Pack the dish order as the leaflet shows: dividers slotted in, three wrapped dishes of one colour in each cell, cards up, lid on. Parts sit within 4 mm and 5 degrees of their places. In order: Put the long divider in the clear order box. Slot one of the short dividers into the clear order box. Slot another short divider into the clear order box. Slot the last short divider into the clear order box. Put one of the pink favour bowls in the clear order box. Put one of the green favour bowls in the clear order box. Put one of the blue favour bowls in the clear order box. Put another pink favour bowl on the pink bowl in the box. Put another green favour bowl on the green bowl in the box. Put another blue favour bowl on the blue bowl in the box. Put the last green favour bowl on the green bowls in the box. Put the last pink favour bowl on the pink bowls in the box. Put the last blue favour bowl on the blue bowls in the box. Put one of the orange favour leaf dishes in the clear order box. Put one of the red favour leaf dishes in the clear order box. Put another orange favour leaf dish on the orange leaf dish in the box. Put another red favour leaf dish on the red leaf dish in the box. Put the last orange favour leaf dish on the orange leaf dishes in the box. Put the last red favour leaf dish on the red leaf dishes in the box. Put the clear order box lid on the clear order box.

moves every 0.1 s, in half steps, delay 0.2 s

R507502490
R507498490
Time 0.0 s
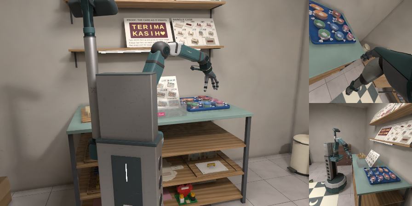C512 R597560622501600499575500566096t515488623i521606624m504606625e512496539

R506486488e513496510
R509474488501500502500e513480510
R509464488e514468512
R507456490e513466510
R507448490e510466510
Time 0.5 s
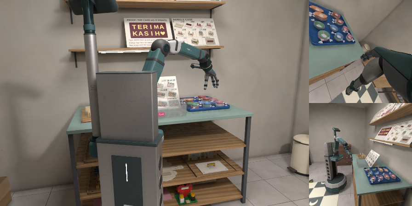C512 R598557622501600499575500566096t515488623i521606624m504606625e512493539

R507454490e511466511
R507458490e511466511
R508462491e513466513
R508458491e511466511
R505460491e511466511
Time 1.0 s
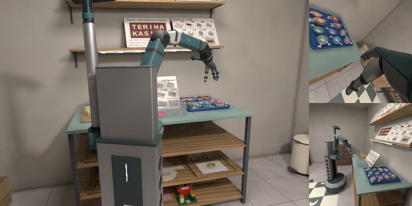C512 R598543622501600499575500566096t515488623i521606624m504606625e511482539

R505460491e511466511
R507462490e511466511
R509462488e511466511
R509460488e511466511
R507458490e511466511
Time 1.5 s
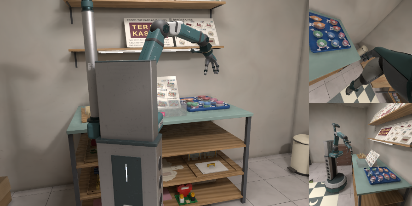C512 R597533622501600499575500566096t515488623i521606624m504606625e511470539

R507462490e511466511
R509470488e514466512
R509482488e514478512
hold
hold
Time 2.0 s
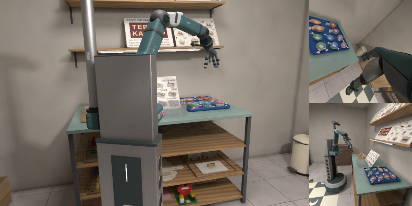C512 R597522622501600499575500566096t515488623i521606624m504606625e512459539

hold
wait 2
B500500501
B500500507
B500500518
B500500530
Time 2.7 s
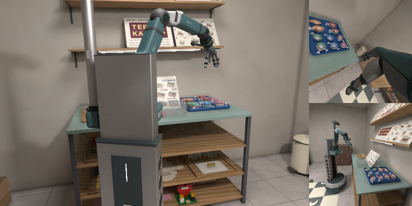C512 R597521622500600499575500566096t515488623i521606624m504606625e512457539

R503498490 B501500542
R503500490 B501500552
R505502491 B501500560
B501500566
R505500491 B501500572
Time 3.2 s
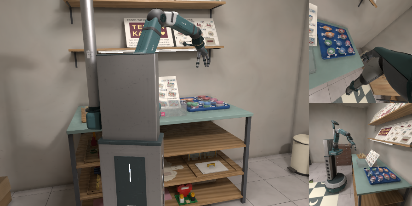C512 R582521635500600499567500575096t515488623i521606624m504606625e506457542

R505500491500498500500 B500500577
B500500579
R508500491 B500500580
B500500580
B500500578
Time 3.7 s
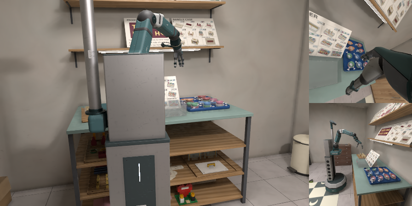C512 R547521656501600499546501589096t515488623i521606624m504606625e494457548

B501500573
B501500568
R512502496 B500500561
B500500554
R512500493501500502500 B500500545
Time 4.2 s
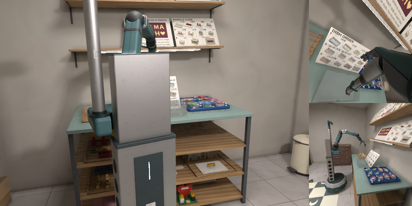C512 R496521669501600499517501599096t515488623i521606624m504606625e480457550

R512500496 B500500534
B500500523
R515502496 B500500512
B503501508
R513502497 B511501518
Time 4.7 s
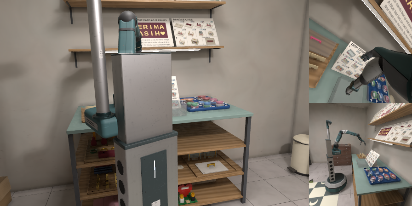C512 R470521669501600500502500600096t515488623i521606624m504606625e473457550

R509502498 B521501535
B530502550
R507502500 B535502558
B537502561
R512500499 B534502558
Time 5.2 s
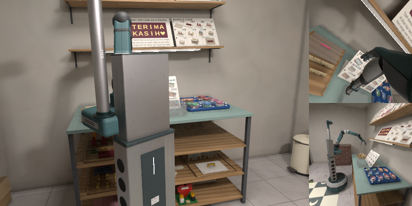C512 R448522674501600500491500600096t515488623i521606624m504606625e463457555

B529502550
B521501534
B511501516
R518500501
hold
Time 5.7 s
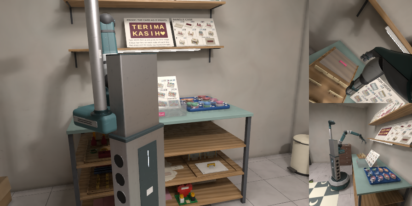C512 R404522677501600500472500596096t515488623i521606624m504606625e442457564

hold
hold
hold
hold
R513502500t500503501i500497501m500496500 B500500500
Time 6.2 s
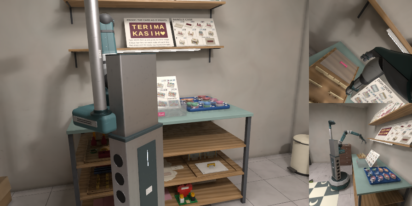C512 R403521677501600500472500596096t515488623i521606624m504606625e441457564

R512518503t500512501i500488501m500488500
R514538505501500502500m500488500
R515562509504500502500t500512500i500489500m500488500
R517584512504500502500t500511500i500489500m500488500
R517600515506500501500t500512500i500489500m500488500
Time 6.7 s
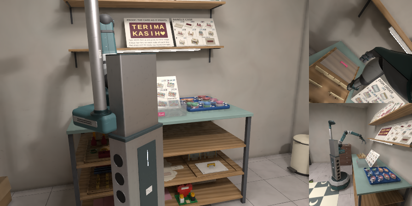C512 R403525678501600500472500596082t515498625i521595626m504596625e441458565

R517606515507500502500t500513500i500489500m500488500
R515606513507500502500t500511500i500489500m500488500
R515606513507500502500t500510500i500488500m500488500
R517606515507500502500t500509500i500489500m500489500
R517608515t500508500i500494500m500495500
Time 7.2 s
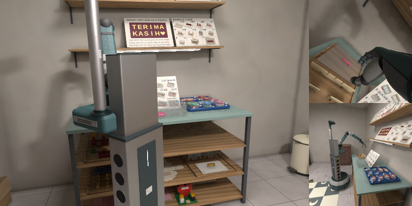C512 R404551681500600505472495596047t515516625i521578626m504577625e439462573

R515602513506500501500t500503500i500496500m500497500
R514594512507500502500
R515574509t500503499i500496499m500497499
R515550506504500502500t500502500i500500499m500499500
R514526505i500501500
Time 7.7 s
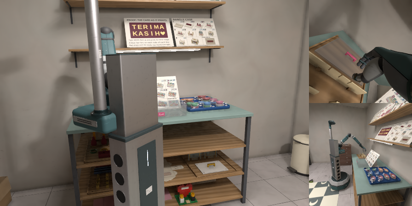C512 R405578685500599510473490596028t515524625i521567626m504567625e437472585

hold
hold
hold
R508504497
R500514490500496500500
R491524485
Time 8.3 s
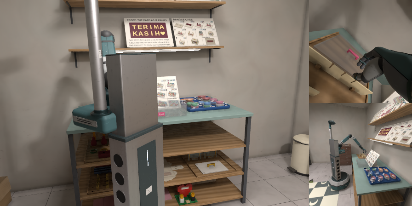C512 R406585686499599512473488596025t515526625i521567625m504567625e436476589

R483530481498494501500
R483534481498494501500
R493536488
R502536493
R507530500
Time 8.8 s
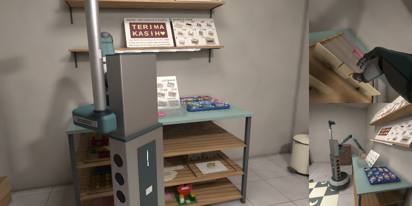C512 R401591682499599511470489595025t515526625i521567625m504567625e433478590

R510522500
R510512500
hold
hold
Rt500504500i500496500m500496500
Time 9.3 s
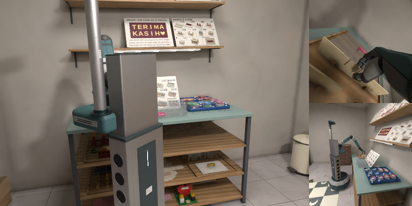C512 R400598682499599511469489595025t515526625i521567625m504567625e432481593

Rt500506500i500495500m500495500
Ri500495500m500495500
Rt500505500i500494500m500495500
Rt500505500i500494500m500495500
Rt500505500i500494500m500494500
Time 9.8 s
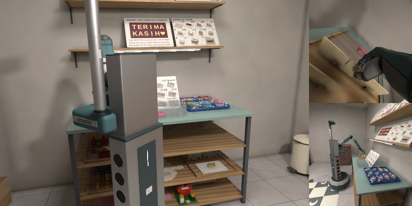C512 R400598681499599511469489595015t515532625i521562626m504561626e432481593

Rt500505500i500494500m500494500
Rt500505500i500494500m500494500
Rt500505500i500495500m500495500
Rt500504499i500496499m500498499
Rt501515494i499490495m500495496
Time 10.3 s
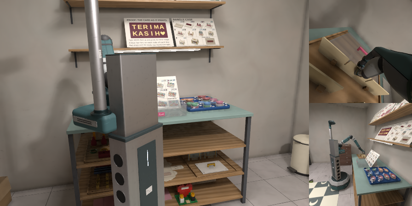C512 R400598681499599511469489595001t515538625i521554626m504553626e432481593

Rt503525488i498483491m501492494
Rt503529485i498481490m501490494
Ri497481491
Rt503528486
R508500501m500490495
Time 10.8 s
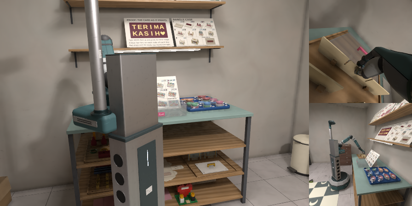C512 R400598681499599511469489595000t516540624i523552625m505553625e432481593

hold
hold
R510498500
R511484501
R511466501
R511442501
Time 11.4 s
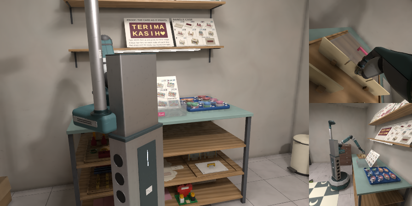C512 R400598681498599511469489595000t515540624i520552625m505553625e432481593

R510424500
R510414500
R513416500
R511432501
R511452501
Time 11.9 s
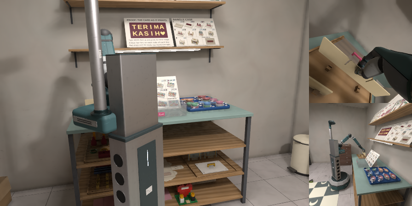C512 R400584682498599511469489595000t515541624i520552625m505553625e434473585

R510474500
hold
hold
hold
B498500502
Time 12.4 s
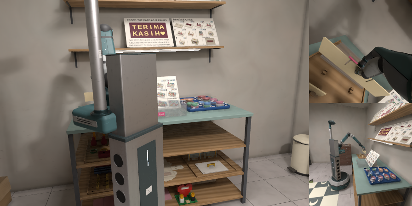C512 R400571681499599511469489595000t515541624i520552625m505553625e436468580

R511500501 B491500510
B480500523
R512498499 B468499537
R510498497 B457498550
B447497561
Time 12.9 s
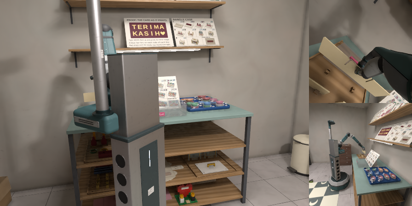C512 R398571678498599511467489594000t515541624i520552625m505553625e437468577

B440496568
R514498499 B437496571
B435495572
B434495572
B438496569
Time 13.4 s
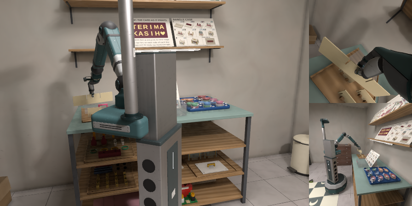C512 R389570647496599510449489585000t515541624i520552625m505553625e448468555

B443496562
R502496493 B450497554
B459498544
B471499532
R495502496 B482499521
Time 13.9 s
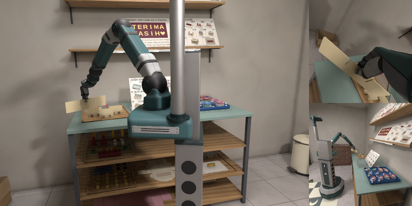C512 R389571606493599508427489568000t515541624i520552625m505553625e468468533

B491499506
R493514513 B490499489
B478500473
R508494497501500502500 B464501457
B452502444
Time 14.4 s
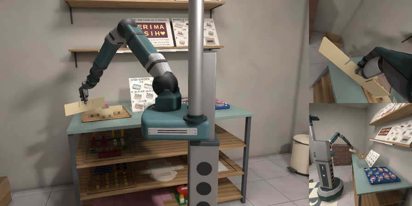C512 R392571597493599508424490564000t515541624i520552625m505553625e474470530

R502502503 B444503436
B440503431
B440504431
B444503435
B452503445
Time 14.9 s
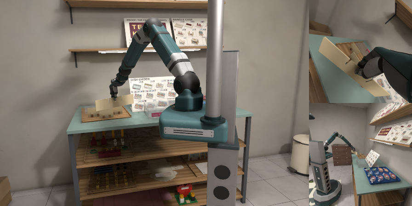C512 R435571615494599510436489576000t515541624i520552625m505553625e508470535

B464502459
R497504500 B477501474
hold
R494504499
hold
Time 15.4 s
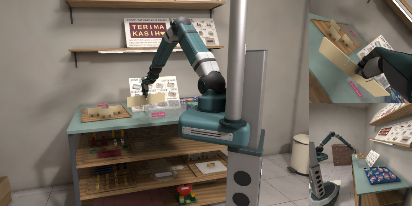C512 R488570626496599511453489588000t515541624i520552625m505553625e539470534

hold
hold
hold
hold
R509502505500502500500
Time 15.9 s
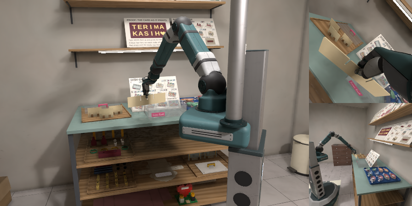C512 R488570626496599511453489588000t515541624i520552625m505553625e539470534

R521502514500504500500
R539504528500508500500
R556504540498514501500
R568506549498516501500
R577506554500516500500
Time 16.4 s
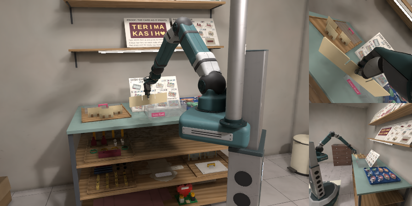C512 R491571628496599511455489589000t515541624i520552625m505553625e540470535

R581504556500516500500
R581504556497516500500
R577504554498516501500
R571506549500514500500
R558504539500510500500
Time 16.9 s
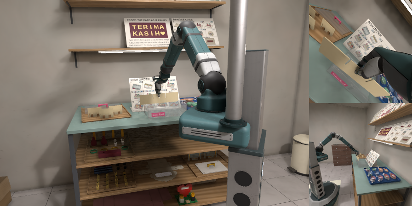C512 R512571643498600510470490595000t515541624i520552626m505553625e546474542

R542504525500508500500
R525502516
hold
hold
R502502499
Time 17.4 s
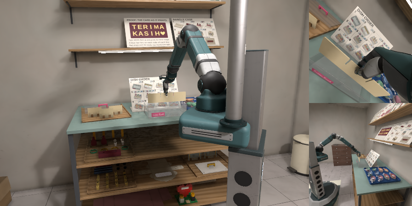C512 R524572653498600509479491597000t515541624i520552626m505553625e551478547

R499500506
R495500516500498497500
R492502532502496496500
R489502544502494496500
R486502551502492493500
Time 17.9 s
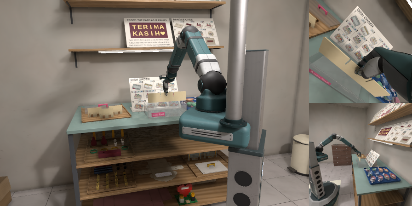C512 R524572655499600509478491597000t515541624i520552626m505553625e551479548

R484500555502492493500
R485506547504492495500
R490516533502494496500
R493524518
R498528507
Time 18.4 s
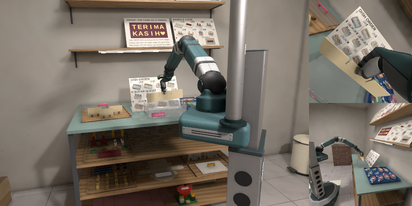C512 R521572667503599511471491595000t515541624i520552626m505553625e549490555

R497526500
R494520499
R492512499
R490508497502498499500
hold
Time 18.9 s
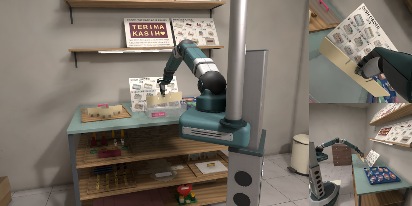C512 R519578670504599511470490595000t515541624i520552626m505553625e548495558

R496502498
R499504498
R500508500500502503500
R501512502500504503500
R501512502500504503500
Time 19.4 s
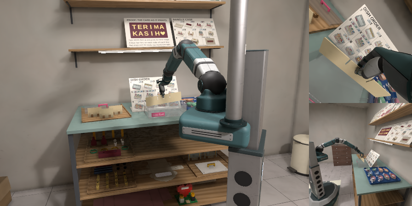C512 R518579669504599512469490595000t515541624i520552626m505553625e547495558

R503514500498504504500
R503516500498506504500
R501514502
R501512502500504503500
R502510499500504503500
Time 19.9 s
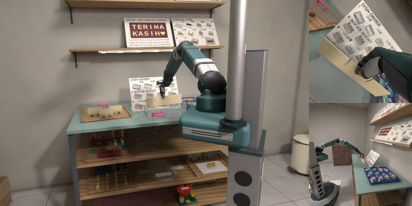C512 R519582669501599511474490596000t515541624i520552625m505553625e547496559

R500510500500504503500
R500508500
hold
hold
hold
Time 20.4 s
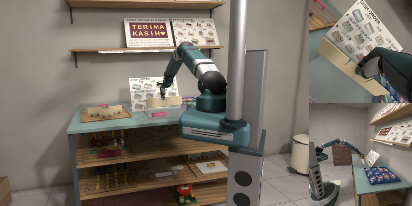C512 R519584670499599510476490597000t515541624i520552625m505553625e547497559

hold
R500502500501502502500
R500502500502504503500
R500502500502504503500
R502504499502504503500
R502508499
R500512500
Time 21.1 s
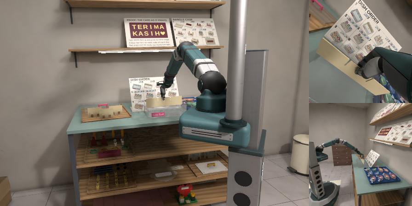C512 R519584670497599512479488597000t515541624i520552625m505553625e548497559

R500516500
R500518500
R500518500
hold
R497508500
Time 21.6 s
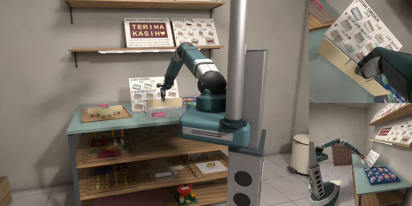C512 R520587670497599512479488597000t515541624i520552625m505553625e548498560

hold
hold
hold
R500508500
R500518500
R500526500
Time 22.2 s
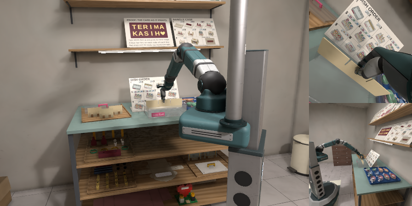C512 R519588670497599512479488597000t515541624i520552625m505553625e547499560

R500530500
R500530500
R500528500
R500524500
R500520500
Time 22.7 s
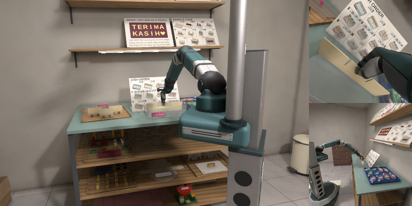C512 R520595670497599512479488597000t515541624i520552625m505553625e547502562

R500514500
R500512500
R500510500
hold
hold
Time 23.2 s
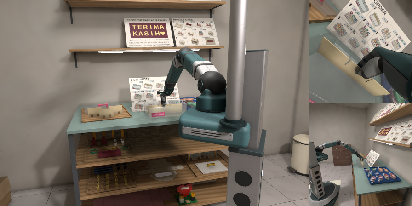C512 R520599670497599512479488597000t515541624i520552625m505553625e547505563

Rt503526488m500490495
Rt501513495i500491496m500495498
Rt500499500i500501500m501500500
Rt500498500i500502500m500502500
Rt500496500i500504500m500504500
Rt500489500i500513500m500509500
Rt500487500i500513500m500512500
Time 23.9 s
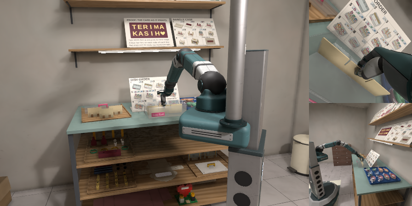C512 R520599670497599512479488597002t515538624i521554626m505555625e547505563

Rt500492500i500509500
Rm499505500
R500496500m499501500
R500484500
R499470498
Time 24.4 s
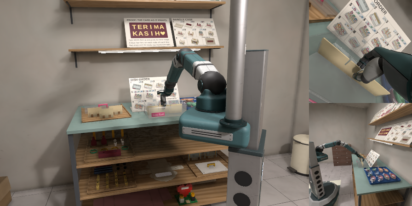C512 R520599670497599512479488597026t515527624i521567626m504567625e547505563

R499456498
R500454500
R500464500
R500480500
R500492500
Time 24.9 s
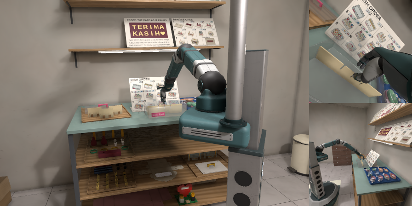C512 R520589670497599512479487597026t515526624i521567626m504567625e547500561

hold
hold
R500502497
R504502482503496498500
R508500464507490492500
R515500443509484485500
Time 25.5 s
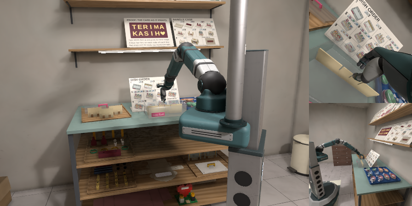C512 R520587669497599512479488597026t515526624i521567626m504567625e548498560

R520500427510478480500
R522500417512476476500
R521500413512476476500
R523500412512476476500
R524502413512476476500
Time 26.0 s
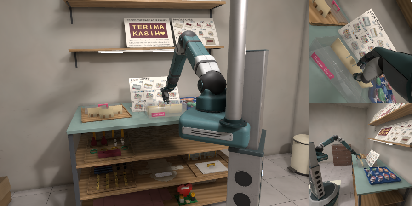C512 R524587654508597522462483591026t515526624i521567626m504567625e549484552

R524502413512478476500
R524502413513478475500
R526502412513478475500
R525502415512478473500
R523504419510480474500
